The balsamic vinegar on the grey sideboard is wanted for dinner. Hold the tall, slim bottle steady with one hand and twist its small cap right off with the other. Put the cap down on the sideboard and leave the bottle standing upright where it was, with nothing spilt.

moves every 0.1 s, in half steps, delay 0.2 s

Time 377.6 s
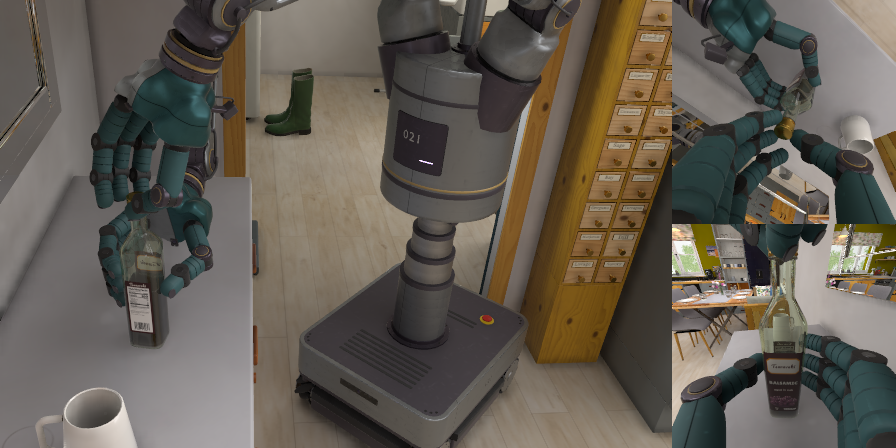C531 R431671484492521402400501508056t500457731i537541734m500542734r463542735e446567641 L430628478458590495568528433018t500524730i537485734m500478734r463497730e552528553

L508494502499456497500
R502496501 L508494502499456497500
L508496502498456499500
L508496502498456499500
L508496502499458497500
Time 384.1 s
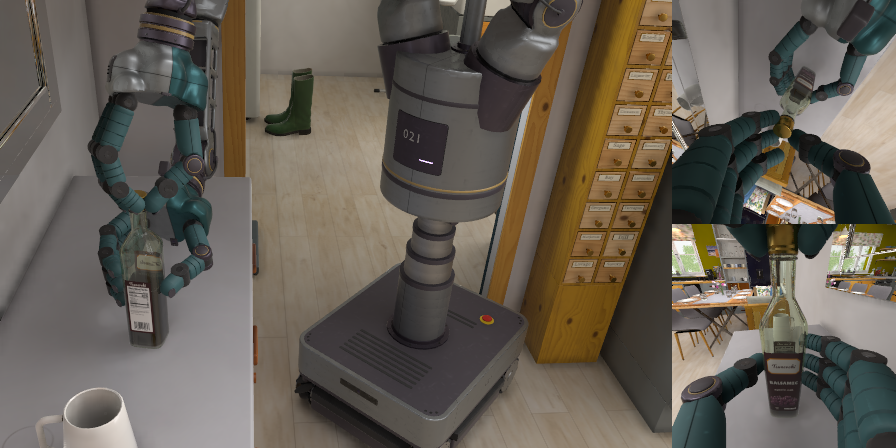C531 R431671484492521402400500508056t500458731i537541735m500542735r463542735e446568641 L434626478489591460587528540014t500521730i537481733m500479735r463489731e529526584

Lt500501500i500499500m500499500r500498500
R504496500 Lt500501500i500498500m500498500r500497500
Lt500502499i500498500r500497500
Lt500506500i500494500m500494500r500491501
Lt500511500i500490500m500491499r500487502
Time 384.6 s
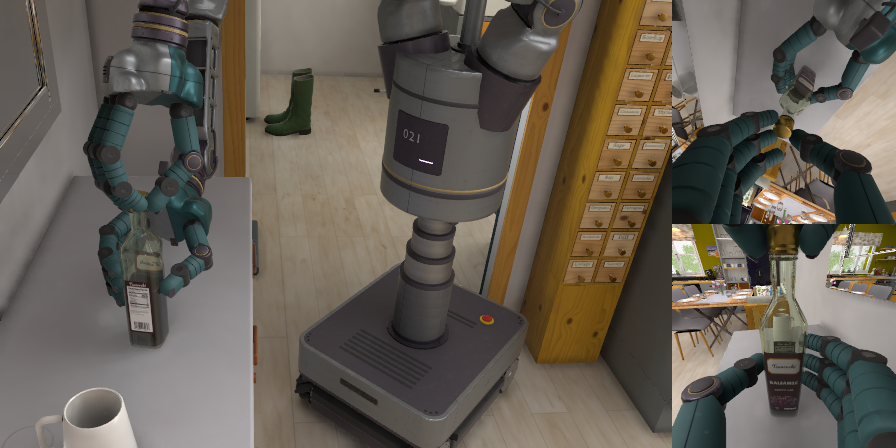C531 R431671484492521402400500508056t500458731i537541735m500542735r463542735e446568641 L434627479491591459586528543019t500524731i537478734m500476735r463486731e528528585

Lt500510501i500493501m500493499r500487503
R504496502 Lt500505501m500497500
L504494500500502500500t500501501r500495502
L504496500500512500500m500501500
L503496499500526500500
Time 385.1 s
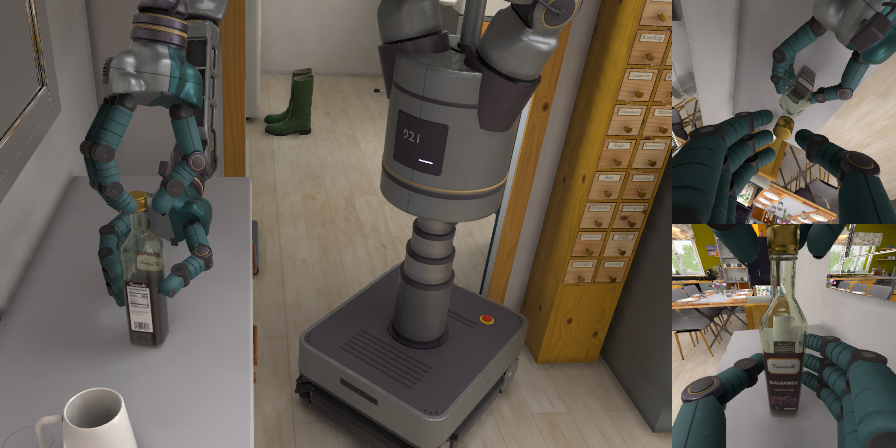C531 R431671484492521402400500508056t500458731i537541735m500542735r463542735e446568641 L434627479491591459586528542037t500534732i537469734m500468735r463471734e528528585

L502494496499544502500r500499500
L502492496501556503500
L502494496501562503500
R503496499 L500494496501564503500
L499492497502564501500e549504429
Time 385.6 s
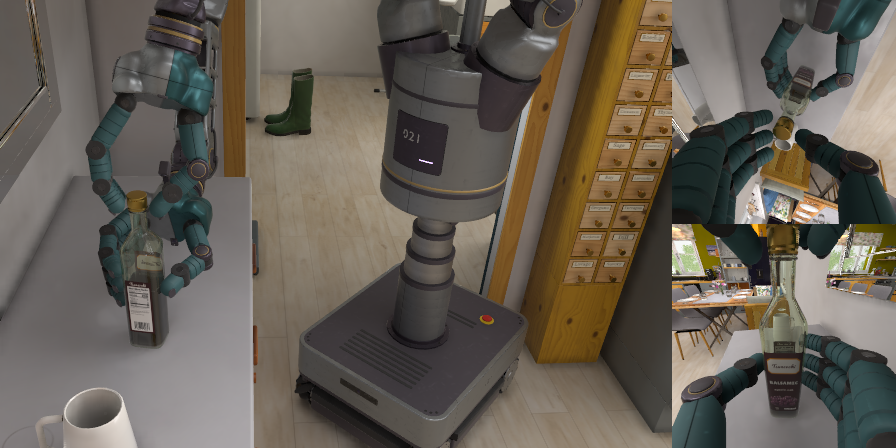C531 R431671484492521402400500508056t500458731i537541735m500542735r463542735e446568641 L433627478476591465596527504036t500533732i537469734m500469734r463469734e537517579

L497492496504562502500
L496494498503562504500
R502496501 L497494496503562504500
L498494499503562504500
L498494499504560505500t500497500i500503500m500502500r500503500
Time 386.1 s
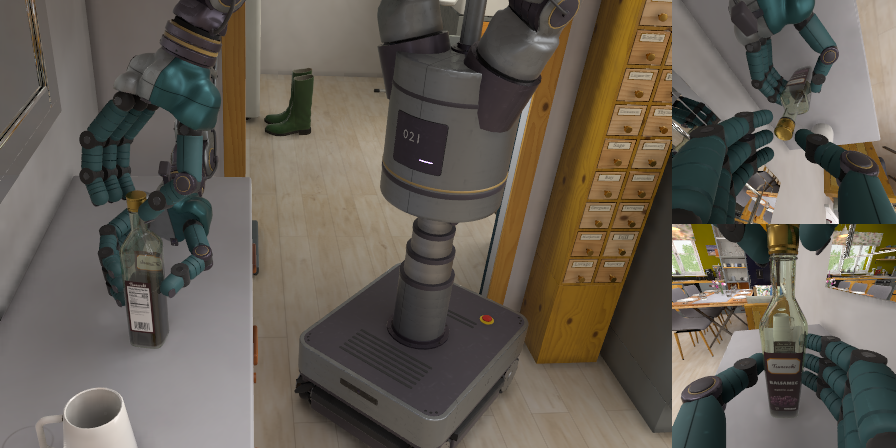C531 R431671484492521403400500508056t500457731i537541735m500542735r463542735e446568641 L431627478461591486580526446036t500533732i537469734m500469734r463469734e548519562

L498496499504550505500t500495500i500508500m500508500r500508500
L501496498503536504500t500495500i500505500m500510500r500505500
L501498503503520504500t500495500i500505500m500505500r500505500
Lt500495500i500504500m500504500r500504500
L504496502t500499500i500499500m500501500r500499500
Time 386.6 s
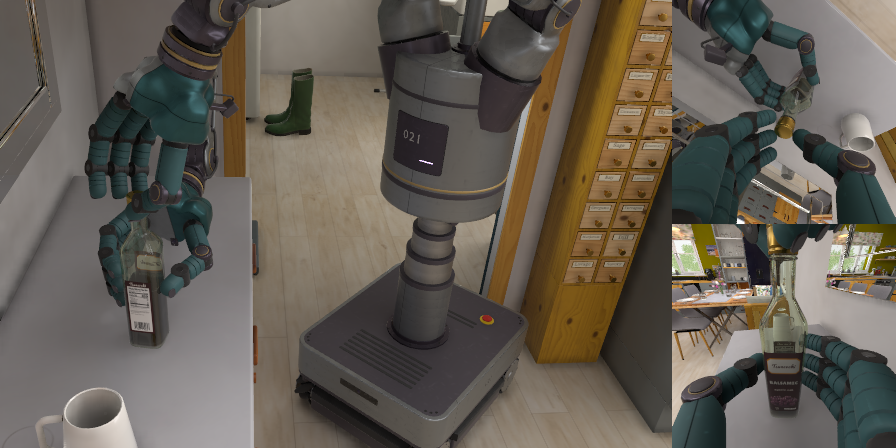C531 R431671484492521403400500508056t500458731i537541735m500542735r463542735e446568641 L430627478458591502557527422023t500528732i537476735m500477735r463476735e550534551

Lt500496498i500502499m500503499r500502499
R503496499 Lt500493497i500503499m500505498r500503499
L505498503
Lt500494498i500503499r500503499
L505496503500496500500t500494498m500505498
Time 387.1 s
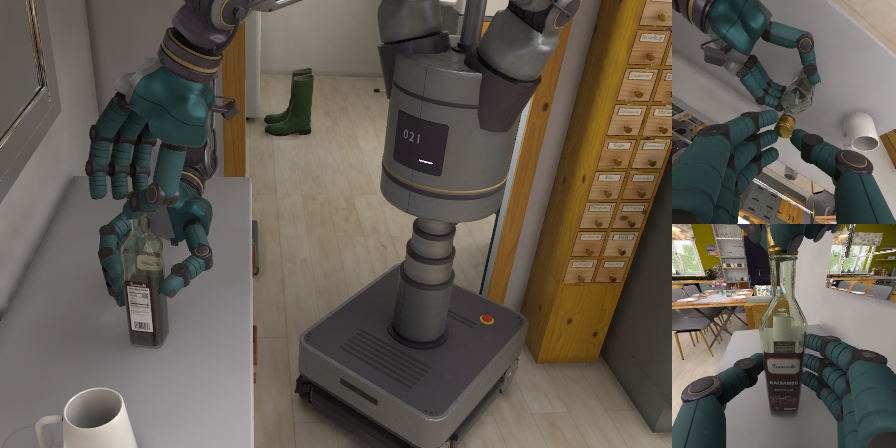C531 R431671484492521403400500508056t500457731i537541734m500542735r463542735e446568641 L430627478458591502557528423017t500524731i537479734m500478734r463480734e551535551

L507496504500482500500t500494498i500503499m500506498
L509496505500468500500t500492497m500507498r500502499
L509494505498460499500t500490497i500504499m500508498r500503499
L509496505498458499500t500488496i500505498m500509497r500504499
L507496504498458499500t500487495i500507498m500510497r500504499
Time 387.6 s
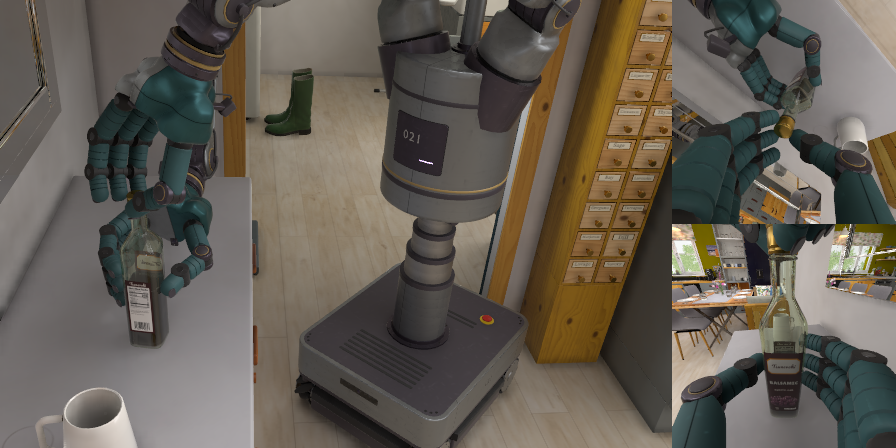C531 R431671484492521402400500508056t500457731i537541734m500542735r463542735e446568641 L430627478458590493571528436015t500522730i537480733m500479734r463482732e552525554

R503496499 L507496504499458497500t500486494i500508497m500511496r500504499
L507496504499458497500t500485494i500509497m500512496r500503499
L506496506499458497500t500485494i500510497m500513496r500503499e457498549
L508496507499458497500e453504552
L506496506499458497500t500485494
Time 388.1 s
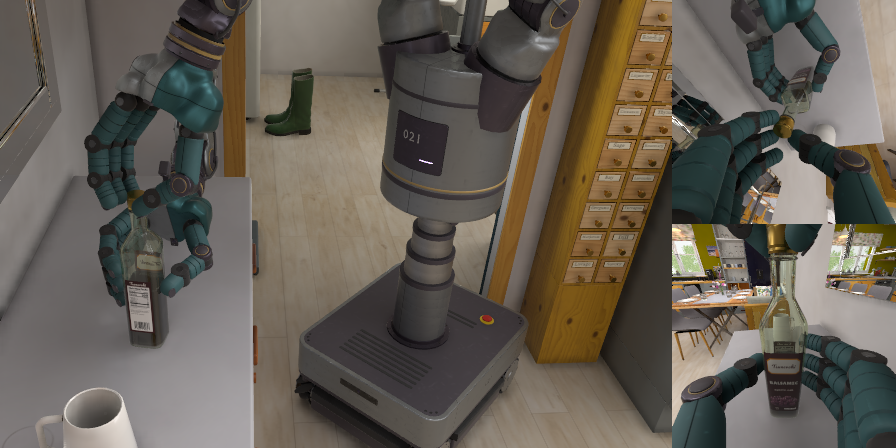C531 R431671484492521402400500508056t500458731i537541734m500542735r463542735e446568641 L432627477464590477591529471013t500521730i537480733m500479734r463488731e547516565

L506498506499456497500
L507498504499456497500
L506498506497458496500
L506498506497458496500
L505498507497458496500
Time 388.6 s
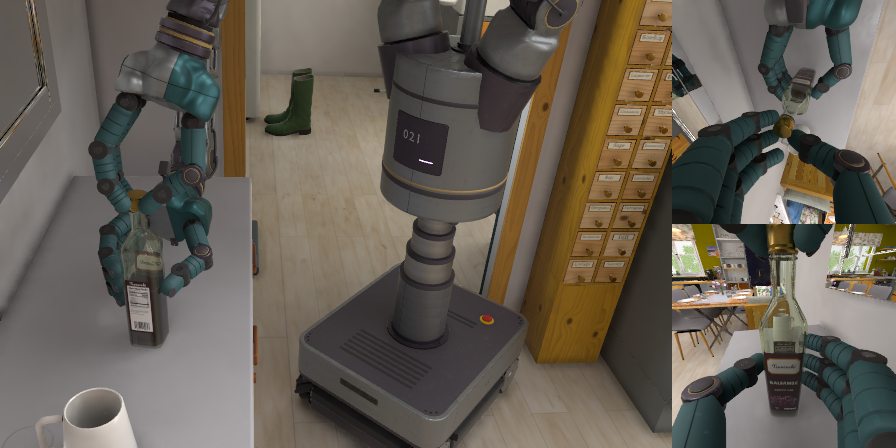C531 R431671484492521402400500508056t500458731i537541734m500542735r463542735e446568641 L433627477474591467596529505012t500520730i537480734m500480734r463488731e538517577

L506498506499458497500
L506498506499458497500
L504498505497462496500t500489496i500509497m500510497
L504498505496476498500t500496499i500503499m500503499
Lt500501500i500499500m500499500r500499500
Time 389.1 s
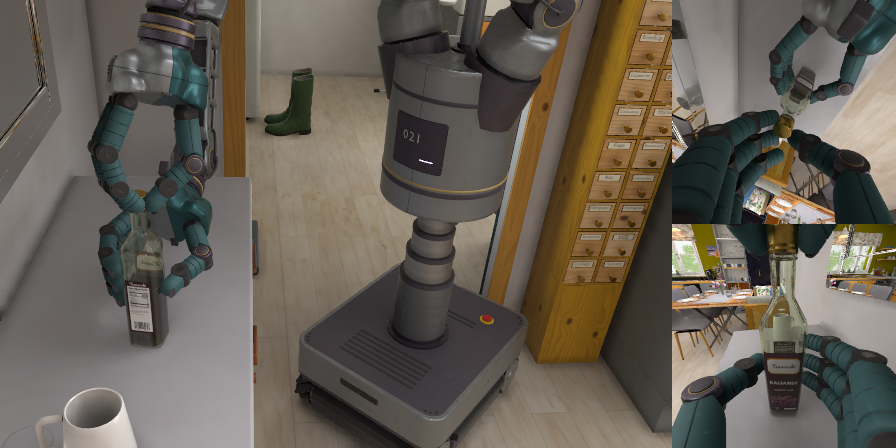C531 R431671484492521402400500508056t500458731i537541735m500542735r463542735e446568641 L434626478489591460587528540013t500521730i537480734m500480735r463488731e529526584

L505500503m500499500r500498500
R504496500 Lt500501499i500498500m500499499r500497500
Lt500502499i500498500m500498499r500497500
L504498502t500506500i500494500m500493500r500491501
Lt500511501i500491500m500490500r500487502
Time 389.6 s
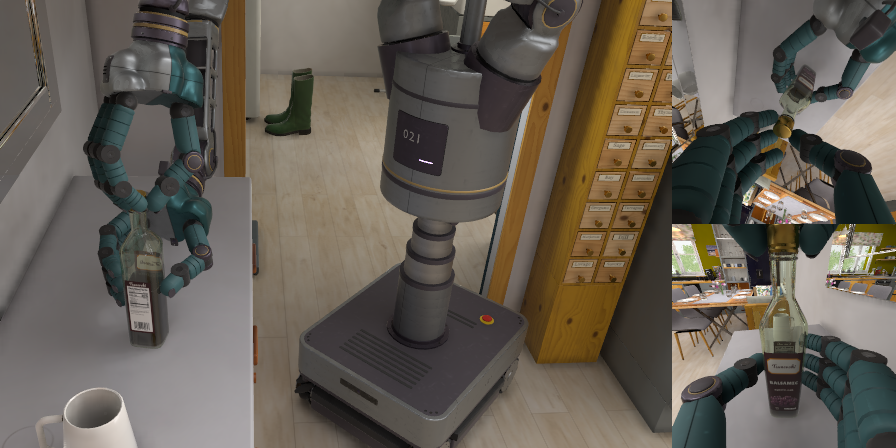C531 R431671484492521402400500508056t500458731i537541734m500542735r463542735e446568641 L434627478491591458586528543018t500523730i537477734m500477734r463486731e528528585

Lt500511502i500493501m500493501r500488503
Lt500505501i500497501m500498500r500492502
L504496500500502500500r500495502
L504496500500512500500r500497501
L503496499500526500500
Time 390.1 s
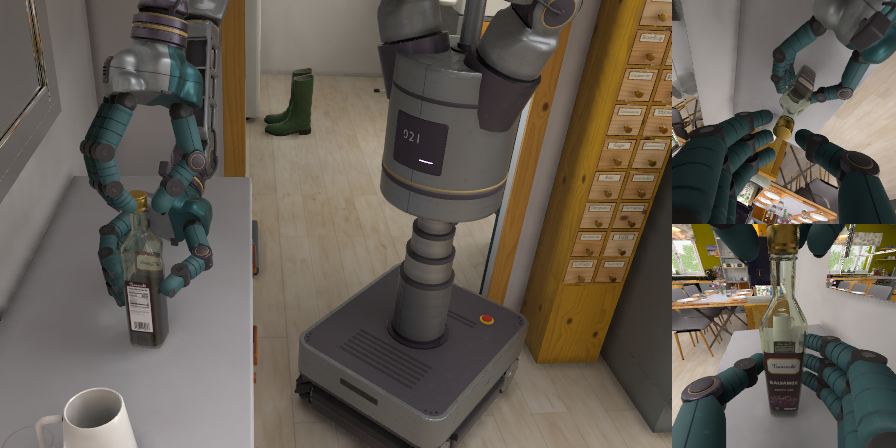C531 R431671484492521403400500508056t500458731i537541735m500542735r463542735e446568641 L434627478491591459587528541036t500533731i537469735m500469735r463470734e528528585

L502494496501544503500
L502494496501556503500
L503492495501562503500
L499492497502564501500
L499492497502562501500
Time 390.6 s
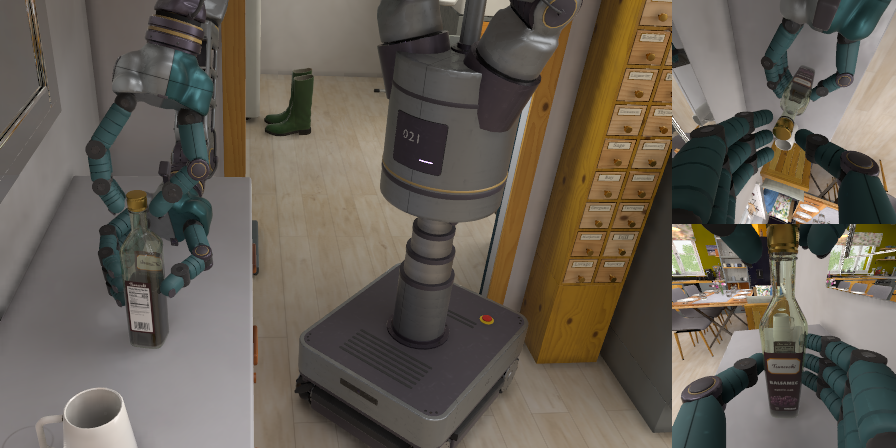C531 R431671484492521403400500508056t500458731i537541735m500542735r463542735e446568641 L433627478474591466596527499036t500533731i537469735m500469735r463470735e537517579

L497494496503562504500e546518425
L499494497503562504500
R502496501 L499494497503562504500
L498494499503562504500
L496496498503562504500t500498500i500503500m500503500r500503500
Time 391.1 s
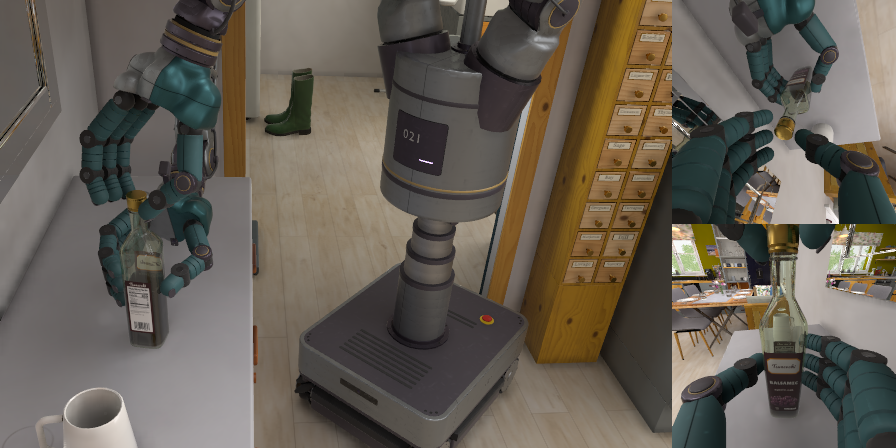C531 R431671484492521403400500508056t500458731i537541735m500542735r463542735e446568641 L431627478462591483583526451036t500533731i537469735m500469735r463470735e548518562

L498496499504550505500t500493500i500505500m500508500r500505500
L501498498504536505500t500491501i500505500m500505500r500505500
L504498502503518504500t500496501i500505500m500505500r500505500
L504498502t500496500i500505500m500505500r500505500
Lt500497499i500501500m500502500r500501500
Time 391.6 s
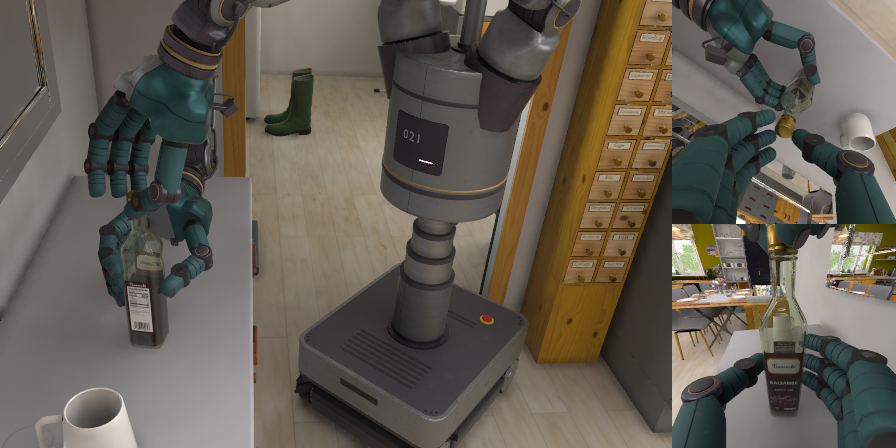C531 R431671484492521403400500508056t500458731i537541734m500542735r463542735e446568641 L430627478459591501557527423023t500526732i537475735m500475735r463475735e551534551

Lt500492497i500503499m500503499r500502499
R504496500 L505496503t500492497
L505496503t500492497i500502499m500503498r500502499
L505496503500498500500m500504498
L505496503500484500500t500491497i500504499m500507498r500503499
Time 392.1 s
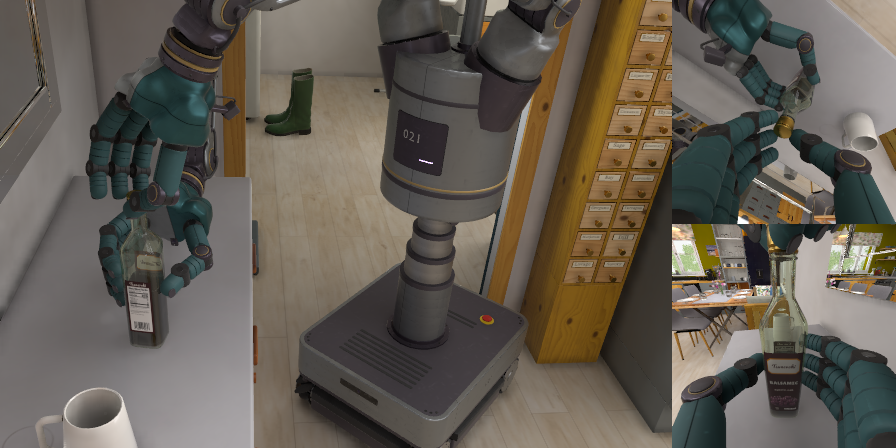C531 R431671484492521402400500508056t500458731i537541734m500542735r463542735e446568641 L430627478458591501558528423018t500523731i537478734m500477734r463478734e551534551

R503496499 L507494504500466500500t500490497i500505499m500508498r500504499
L508494507500458500500t500488496i500506498m500508498r500505499
L509494505498458499500t500487495i500507498m500509497r500504499
L509496505499458497500t500485494i500508497m500510496r500504498
L509496505499458497500t500484493i500509496m500511496r500503498
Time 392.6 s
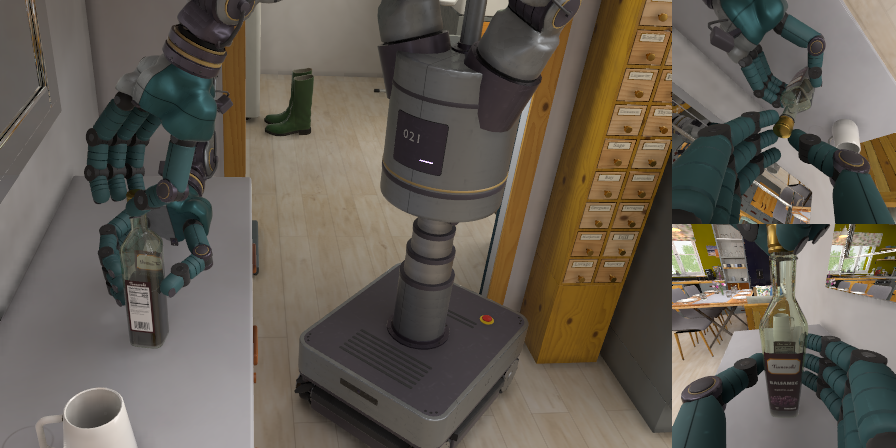C531 R431671484492521402400500508056t500458731i537541734m500542735r463542735e446568641 L431627478458590490576529442014t500521731i537479734m500478734r463484732e552522556

R503496499 L507496504499458497500
L507496504499458497500t500483493i500510497m500512496r500502500
L507496504499458497500r500502500
L506496506499458497500
L508496507499458497500
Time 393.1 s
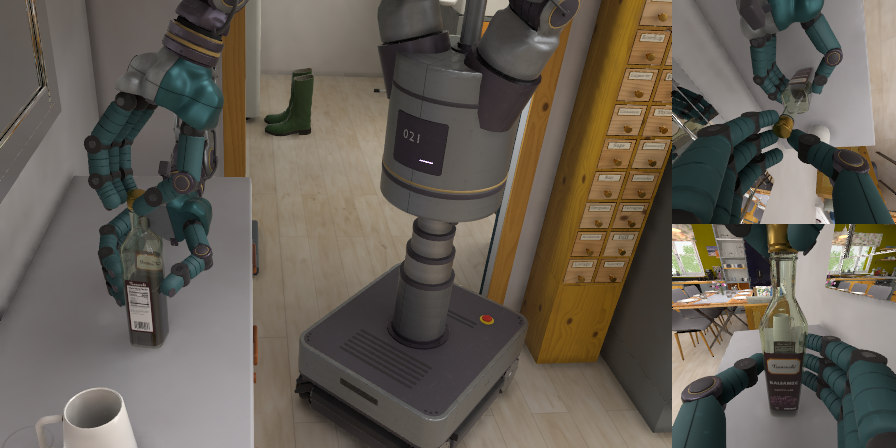C531 R431671484492521402400500508056t500458731i537541734m500542735r463542735e446568641 L432627477465591476592529475013t500519730i537479734m500478734r463487731e546515568

L506496506499458497500e450528550
L506496506497458496500t500485494i500512496e447536546
L506498506497458496500e451542539
L506498506498456499500e453548531
L506498506498456499500
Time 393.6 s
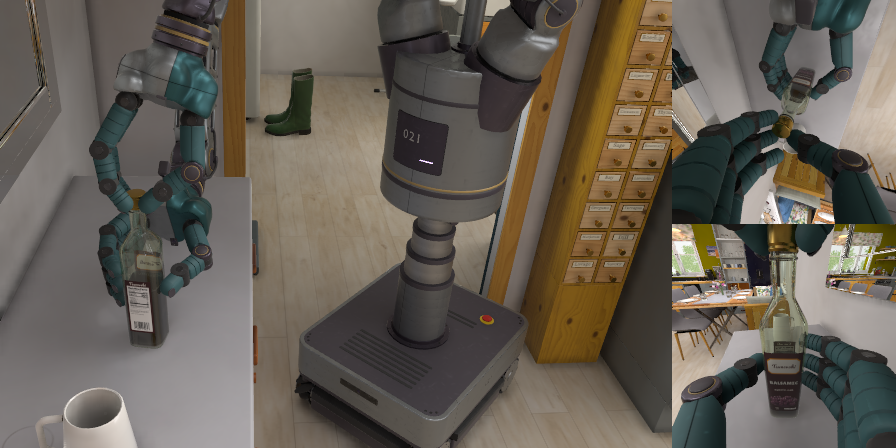C531 R431671484492521402400501508056t500458731i537541734m500542735r463542735e446568641 L433626478479591464595528515012t500519730i537478734m500478734r463488731e536518580

R504496500 L504498505499458497500
L504496505497462496500
L505492503496476498500
L504482502
L504468500500498500500
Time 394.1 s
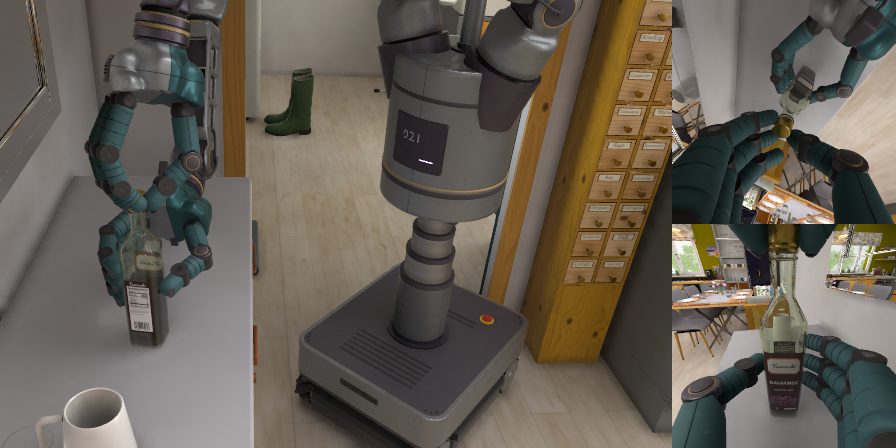C531 R431671484492521402400501508056t500458731i537541735m500542735r463542735e446568641 L434626478491591459586528543012t500519730i537478734m500478734r463488731e528527585

L504462500t500488495m500511496r500499500
L504466500t500491497i500510496m500509497r500497501
L506476501t500492497
L506486501r500498501
hold
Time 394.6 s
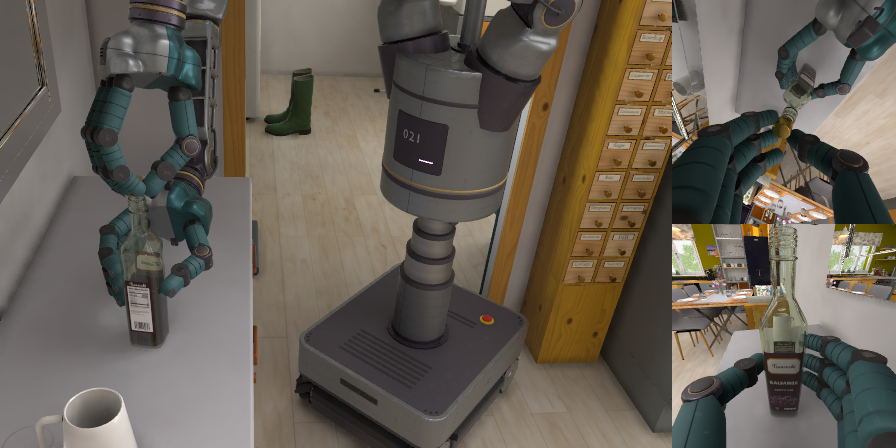C531 R431671484492521403400500508056t500458731i537541735m500542735r463542735e446568641 L434619478492591459586528543013t500520731i537479734m500479734r463486731e529526585

L504496500
hold
hold
hold
hold
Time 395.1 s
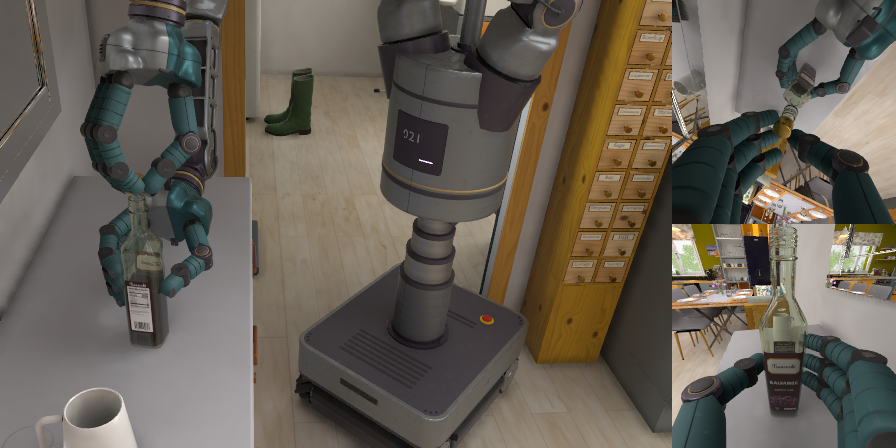C531 R431671484492521403400500508056t500458731i537541735m500542735r463542735e446568641 L434618478492591459586527543013t500520731i537479734m500479734r463485732e529526584

hold
L504496500
hold
hold
hold
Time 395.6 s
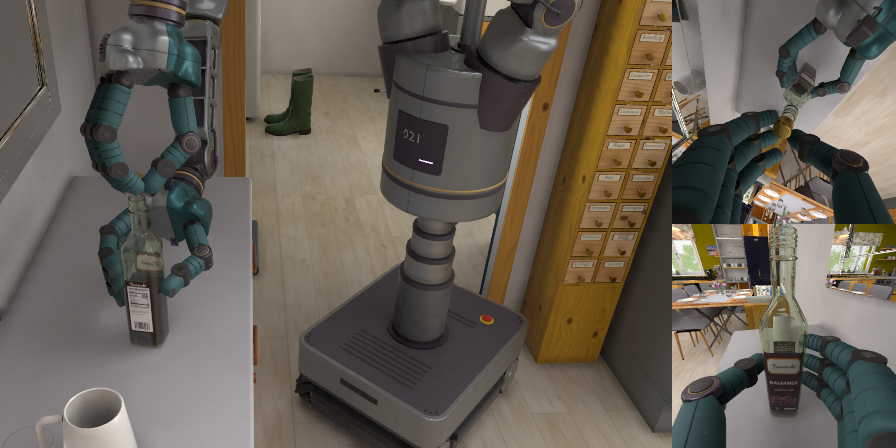C531 R431671484492521403400500508056t500458731i537541735m500542735r463542735e446568641 L434618478492591459586528543013t500520731i537479734m500479734r463485732e529526584

Rt500510498i500495499m500494499r500494499 L518494487500502500500
Rt500501500i500499500m500499500r500499500 L534494468500504500500
Rt500499500i500501500m500501500r500501500 L557502442499508502500i500510496
Rt500499500i500502500m500502500r500502500 L570518427499510502500t500488496i500511496m500510497r500501500
Rt500499500i500502500m500502500r500502500 L572540423501510503500t500486494i500512495m500511496r500502499
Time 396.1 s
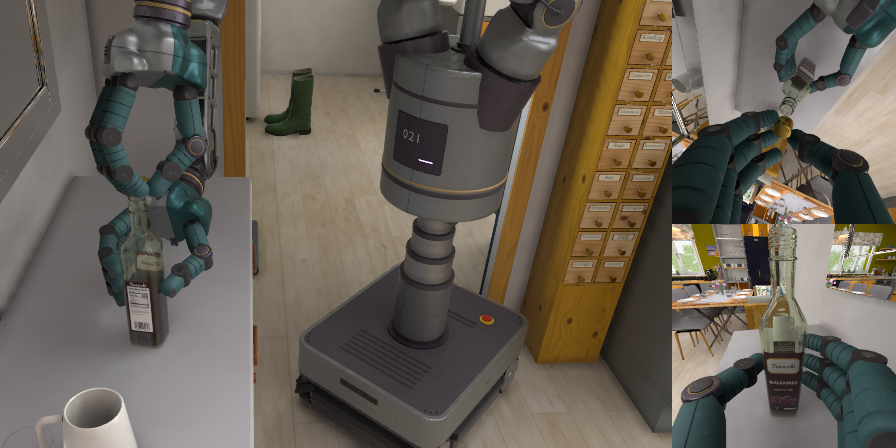C531 R431671484492521402400500508059t500456732i537542735m500543735r463543735e446568641 L440619472491591459587527541013t500520731i537479734m500479734r463485732e532523581

Rt500498500i500503500m500503500r500503500 L564562433502510501500t500485494i500513495m500511496r500503499
Rt500491500i500508500m500508500r500508500 L552582447500510500500
R503496504t500484500i500513500m500513500r500512500 L539594462499510502500
R503492515t500482500i500516500m500516500r500516500 L531604473497510501500e500552468
R505488532t500484500i500515500m500515500r500515500 L525606480497510501500e496560470
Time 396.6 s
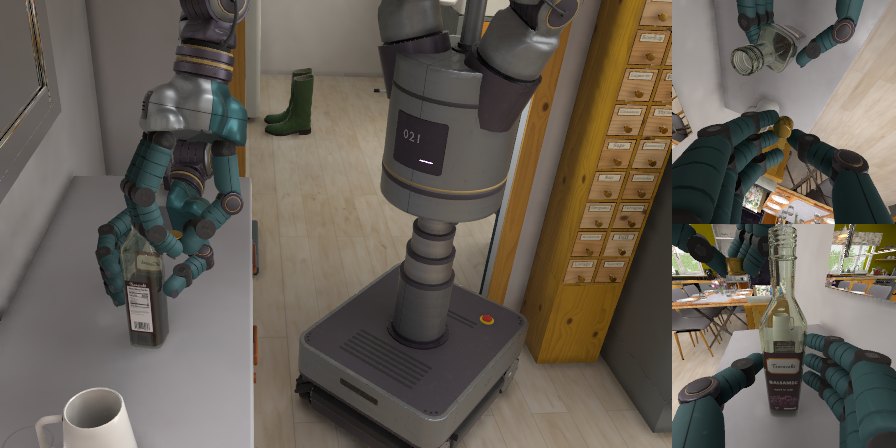C531 R431671484492521403400500508076t500447732i537551735m500551735r463551735e446568641 L454637455487591461591527533012t500520731i537479734m500479734r463488731e538526569

R507482554 L518610487499510502500e497566469
R509476571 L515610490498510504500
R508474580 L510610494498510504500
R508474580 L508608498498510504500
R508472573 L505598498499510502500
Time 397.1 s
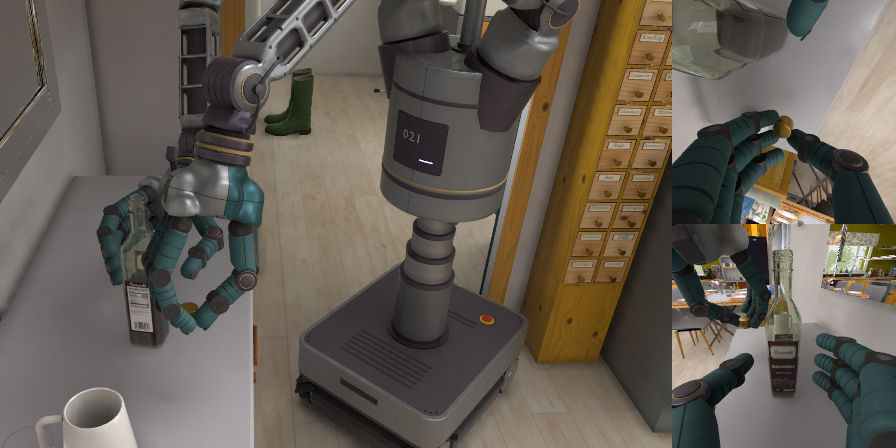C531 R432668499491522403400500509105t500432732i537566735m500566735r463566735e442559651 L458667451484591462593527524012t500520731i537479734m500479734r463488731e538540562

R508472564 L504586500499508502500
R506478547 L504566502498506504500
R505484528 L504550502498506504500
R505490512 L504532502
L502520501499502502500
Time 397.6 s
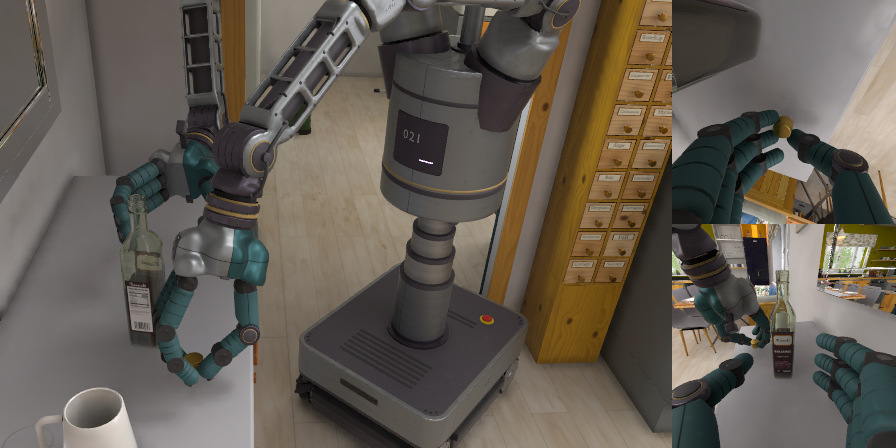C531 R433663514491521403400500509106t500432732i537566735m500566735r463566735e439550660 L459688450481591463595527518012t500520731i537479734m500479734r463488731e539553557

L501512503
L503510504t500491497i500511496m500509497r500498501
L504508502t500492497i500510496m500508497r500497501
L504504502
Lt500490496i500511495m500509496r500499500
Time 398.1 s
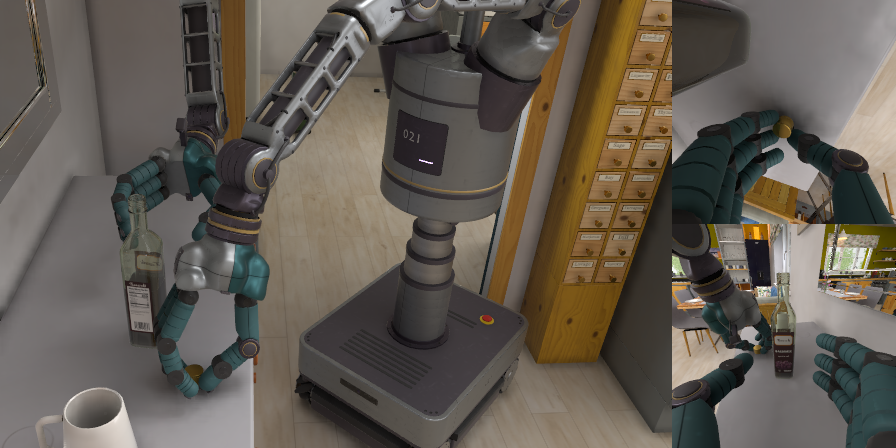C531 R433662514492521402400500508106t500432732i537566735m500566735r463566735e439551661 L458693450480591463595527517012t500520731i537479734m500479734r463487731e539556557

Lt500488495i500513495m500510496r500501499
Lt500486495i500514495m500511496r500503499
Lt500487495
hold
hold
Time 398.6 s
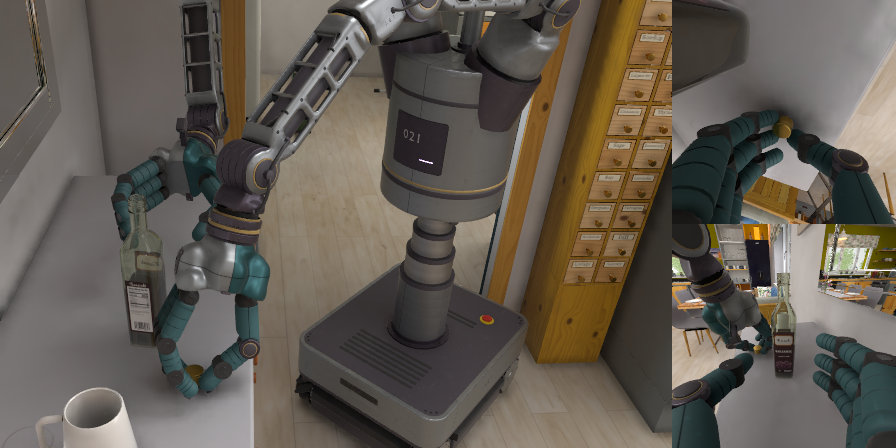C531 R433662514492521402400500508106t500432732i537566735m500566735r463566735e439551661 L458693450480591463595527517011t500519730i537479734m500479734r463488731e539557556

hold
hold
R504496500
hold
R503496499
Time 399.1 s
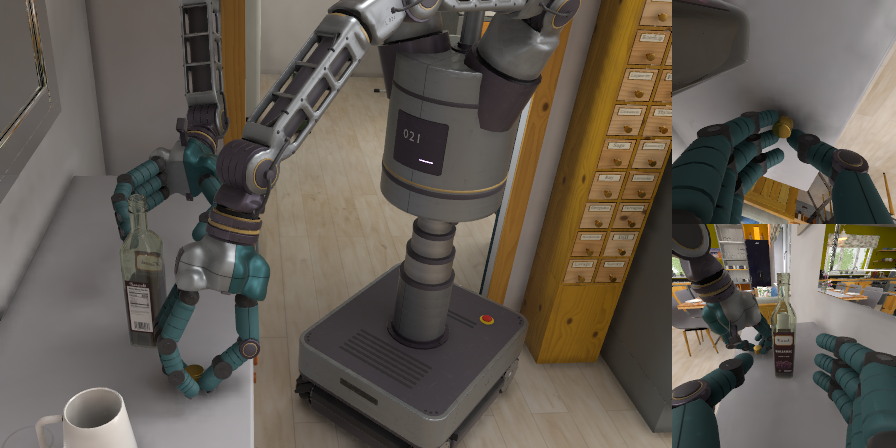C531 R434662514492521402400500508106t500432732i537566735m500566735r463566735e439551661 L458693450480591463595527517011t500519730i537479734m500479734r463488731e539557556

hold
L502502501
L502498501
Lt500494498i500507497m500506498
Lt500499500i500501500m500500501
